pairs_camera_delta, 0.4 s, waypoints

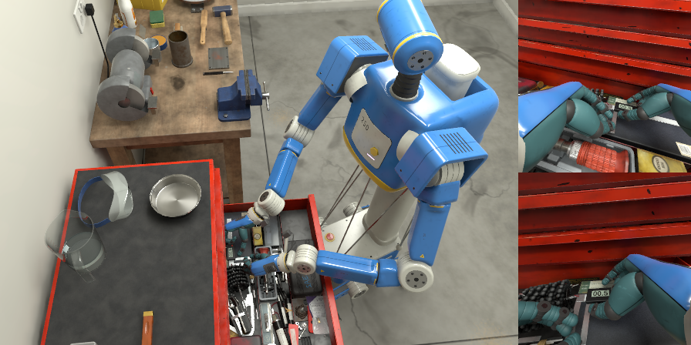R -97 272 1504, -18 97 17, -97 -20 15, 28, tips 15 17 124, 15 76 125, 6 44 74. L -32 294 1476, -45 -7 89, 79 -49 36, 6, tips 15 -36 124, 21 -57 126, 4 -57 125. Base. Camera 2140, 0 -59 -81

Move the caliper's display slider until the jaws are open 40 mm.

R: position x=+0 y=+5 z=+8 grip=+1 thumb thumb_x=+0 thumb_y=+0 thumb_z=+0 index index_x=+0 index_y=+0 index_z=+0 middle middle_x=+0 middle_y=+0 middle_z=+0 | L: position x=+0 y=+4 z=+7 grip=+1 thumb thumb_x=+0 thumb_y=+0 thumb_z=+0 index index_x=+0 index_y=+0 index_z=+0 middle middle_x=+0 middle_y=+0 middle_z=+0 | base forward=+0 left=+0 turn_left=+0.0
